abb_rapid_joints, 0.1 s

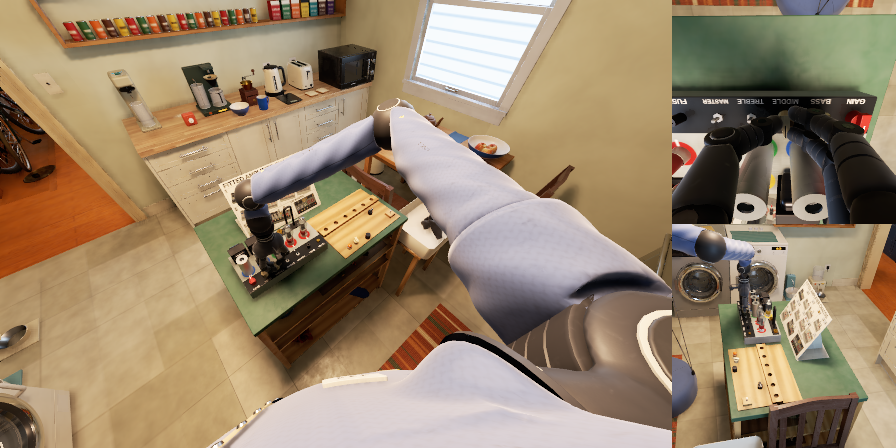R joints 86 13 -112 101 -68 -10 68, 662 76 933, 1 0 -100, -34 94 0, 4, tips 0 -13 176, 15 14 178, -15 14 178. Torso joints 902. Base. Head -17 49. Camera 146 -12 1718, 62 -20 -76, -29 -96 1
MoveAbsJ [86.0,13.1,-111.8,101.1,-67.9,-9.6,67.6], vmax, fine, tool0;
g_MoveTo 4.5;
Set_thumb [0.0,-12.7,175.9];
Set_index [15.2,14.3,177.8];
Set_middle [-15.2,14.2,177.7];
Set_torso [902.2];
Set_base [0.0,0.0,0.0];
Set_head [-16.9,48.5];

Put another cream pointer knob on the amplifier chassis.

MoveAbsJ [85.4,12.9,-112.2,100.4,-67.5,-9.8,67.1], vmax, fine, tool0;
g_MoveTo 0.0;
Set_thumb [0.0,10.2,164.0];
Set_index [15.2,-5.5,169.1];
Set_middle [-15.2,-3.8,169.7];
Set_torso [901.1];
